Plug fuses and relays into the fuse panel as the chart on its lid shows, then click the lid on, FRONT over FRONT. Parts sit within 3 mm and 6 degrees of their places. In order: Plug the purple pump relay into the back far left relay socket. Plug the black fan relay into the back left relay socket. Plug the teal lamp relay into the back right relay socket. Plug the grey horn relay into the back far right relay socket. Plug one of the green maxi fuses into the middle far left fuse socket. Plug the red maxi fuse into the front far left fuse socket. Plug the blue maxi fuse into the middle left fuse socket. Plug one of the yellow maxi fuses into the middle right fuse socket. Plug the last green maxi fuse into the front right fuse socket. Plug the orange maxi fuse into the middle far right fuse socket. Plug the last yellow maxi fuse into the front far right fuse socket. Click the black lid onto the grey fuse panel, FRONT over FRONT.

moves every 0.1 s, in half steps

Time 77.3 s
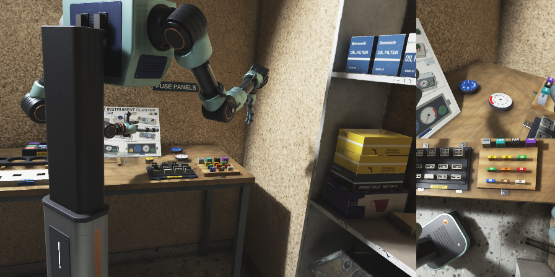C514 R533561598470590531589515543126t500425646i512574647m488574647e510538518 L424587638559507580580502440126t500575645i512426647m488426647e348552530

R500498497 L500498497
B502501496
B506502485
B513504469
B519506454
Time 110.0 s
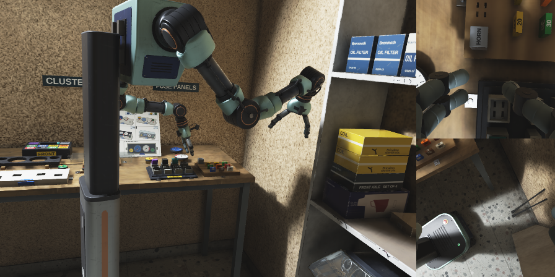C514 R585561561488590542599515497126t500425646i512574647m488574647e527538500 L485618648531594512532502405033t500525645i512476646m488475647e396550607

L569508541497502498500
L550520530
L527528514
L508520503
L500506500
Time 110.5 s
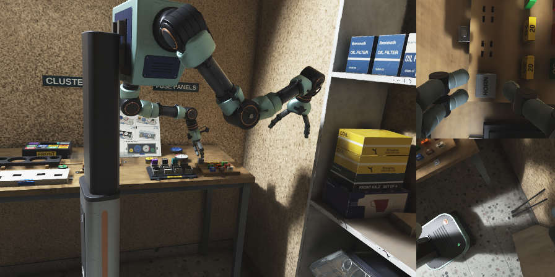C514 R585561561488590542599515497126t500425646i512574647m488574647e527538500 L497623655532594510531500405033t500526645i512475646m488475647e411553608

hold
hold
L498510496
L498524496
L498528496
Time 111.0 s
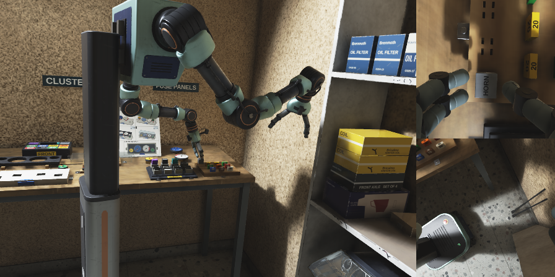C514 R585561561488590542599515497126t500425646i512574647m488574647e527538500 L496626655532594511531500405033t500526645i512475646m488475647e411554607

L497524498
L498514499
hold
hold
Lt500496500i500504500m500505500
Lt500495500i500505500m500506500
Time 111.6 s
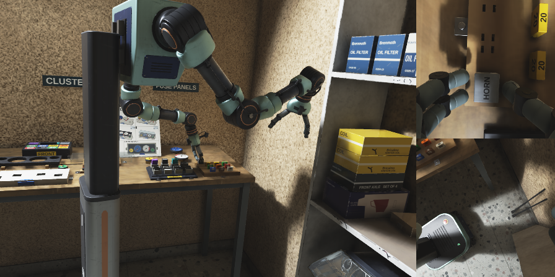C514 R585561561488590542599515497126t500425646i512574647m488574647e527538500 L496629655532594511531500405032t500525645i512476646m488476647e413554606

hold
Lt500495500i500505500m500506500
Lt500495500i500505500m500506500
Lt500501500i500505500m500506500
Lt500492497i500506498m500507497
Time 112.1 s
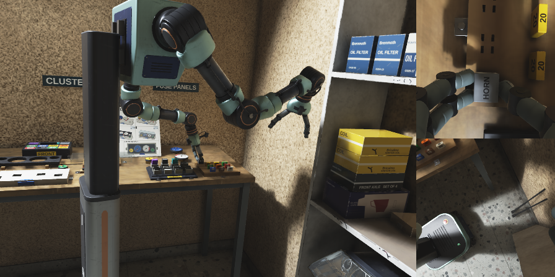C514 R585561561488590542599515497126t500425646i512574647m488574647e527538500 L496629655532594511531500405021t500520646i512482647m488482648e413554606

Lt500474487i500518492m500519491
Lt500460475i500528485m500529484
Lt500459472i500531483m500532482
L500494497t500460473m500533482
L500476497i500532483
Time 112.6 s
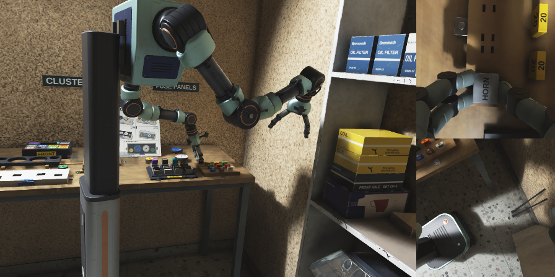C514 R585561561488590542599515497126t500425646i512574647m488574647e527538500 L496629655532594511531500405017t500517644i512483646m488484646e413554606

L497458498t500461474
L487450491
L472454481502498501500
L453470462
L436488448504500501500
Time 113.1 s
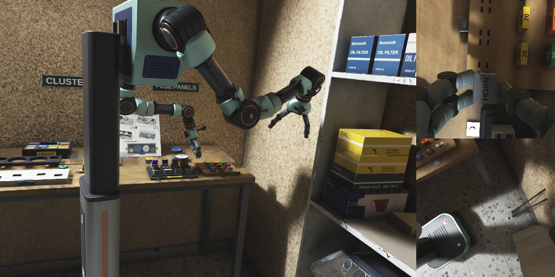C514 R585561561488590542599515497126t500425646i512574647m488574647e527538500 L491619651532594512532501405017t500517644i512483646m488484646e403552606

L430498443504502501500
L429500445
L448506459502500501500
L463512472502500501500
L485508487
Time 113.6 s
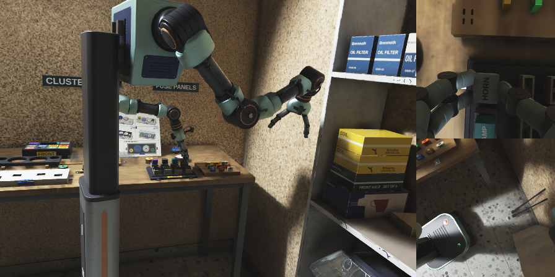C514 R585561561488590542599515497126t500425646i512574647m488574647e527538500 L476621639531594514531504405017t500517644i512483646m488484646e386548601

L495502494
hold
hold
L498498499
L498502499500498500500
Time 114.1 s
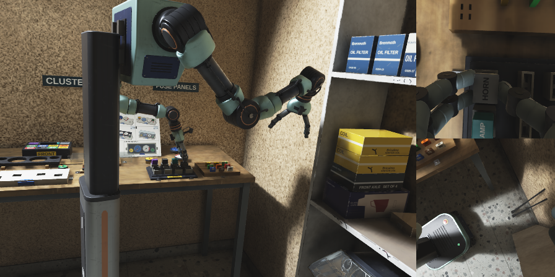C514 R585561561488590542599515497126t500425646i512574647m488574647e527538500 L475621639531594514531504405017t500517644i512483646m488484646e386547600

L498506499
L498508499
L500510497
L500510497
L500510497
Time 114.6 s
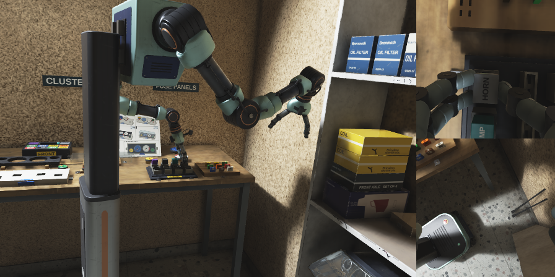C514 R585561561488590542599515497126t500425646i512574647m488574647e527538500 L475624639531594514532504405017t500517644i512483646m488484646e387549599

L498510499
L497512498
L497514498
L497518498t500462475i500533482
L497518498
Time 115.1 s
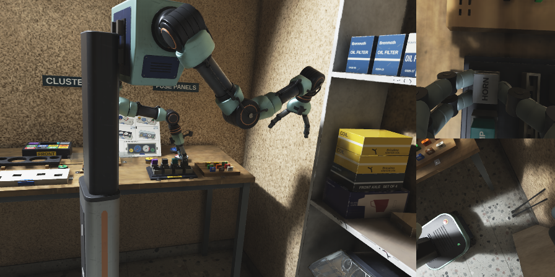C514 R585561560488590542599515497126t500425646i512574647m488574647e527538500 L476625639532594515532504405017t500517644i512483646m488484646e388549598

L497522498t500461475i500532483
L497526498
L497530498
L498534499
L497538500
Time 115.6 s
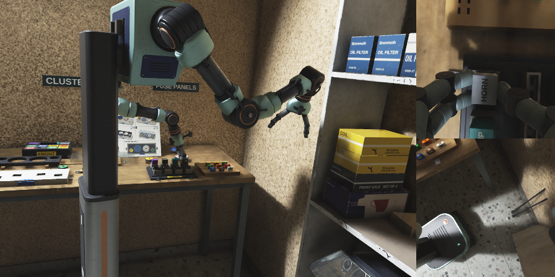C514 R584561560488590542599515497126t500425646i512574647m488574647e528538500 L475627639532593516532505405017t500516643i512482645m488483646e389550597

L498536499
R502502504 L502502504500500500500
hold
hold
hold
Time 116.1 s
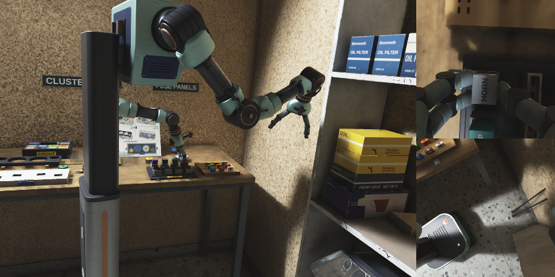C514 R585561560488590542599515497126t500425646i512574647m488574647e528538500 L475627639532594516532505405017t500516643i512482645m488483646e388550597

hold
hold
Lt500475488i500521492m500522491
L503506502t500496498i500504499m500504499
Lt500501500i500499500m500499500
Lt500502500i500498500m500498500
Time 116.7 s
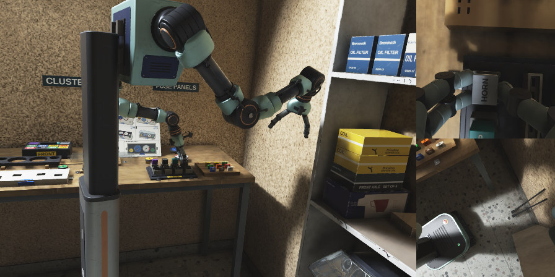C514 R585561560488590542599515497126t500425646i512574647m488574647e528538500 L476627639532593516532505405021t500519643i512481646m488481646e388550597

L502502501t500502500i500497500m500497500
L500492500
L498470499
L504452498499500502500t500504502i500503501m500504501
L535454495496500509500m500504500
